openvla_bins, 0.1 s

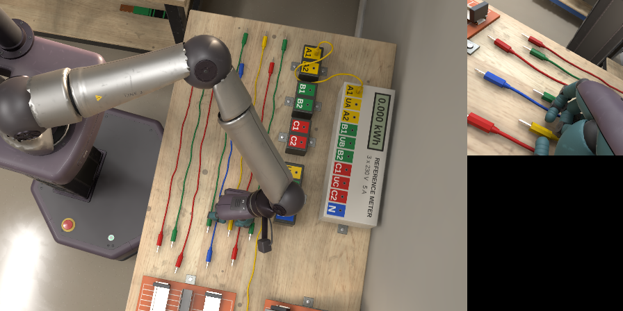R -7 164 1428, -3 39 92, -98 -19 5, 10, tips 18 29 106, 18 65 108, 6 43 74, -10 40 66, -22 39 60. Base. Camera 1435, -2 -20 -98

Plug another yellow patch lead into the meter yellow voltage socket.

128 128 128 128 128 128 26 128 128 128 128 128 128 128 128 128 128 128 128 128 128 128 128 128 128
